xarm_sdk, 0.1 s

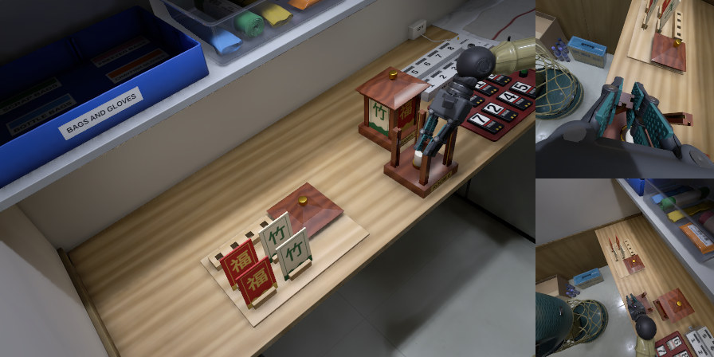R 627 -114 1074, 2 67 -74, 100 -2 1, 17. Camera 133 641 1901, 62 -34 -71, -61 -77 -17
arm.set_servo_cartesian([627.3, -113.7, 1074.4, 179.5, -41.9, 89.3])
arm.set_gripper_position(131)

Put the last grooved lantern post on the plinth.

arm.set_servo_cartesian([627.4, -114.3, 1066.8, 179.6, -41.8, 89.2])
arm.set_gripper_position(3)
